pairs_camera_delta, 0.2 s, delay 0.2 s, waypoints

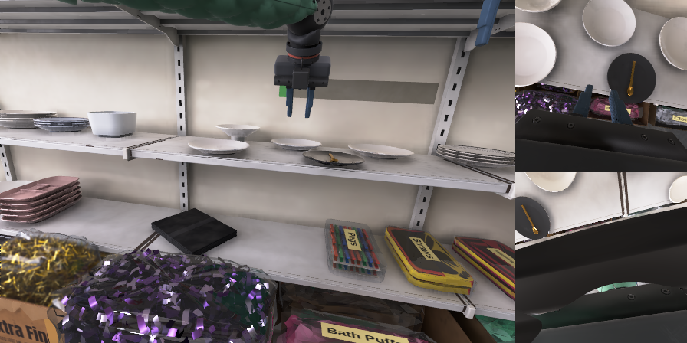R 465 -235 416, -5 96 27, 98 10 -15, 110. L 99 -145 568, 5 70 71, 98 10 -17, 31. Camera 484, 5 -96 -27

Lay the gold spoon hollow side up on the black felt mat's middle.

R: position x=+0 y=+0 z=-1 rotation rx=+0.1 ry=+0.0 rz=+0.1 | L: position x=+78 y=+37 z=+31 rotation rx=+10.8 ry=+0.6 rz=-2.0
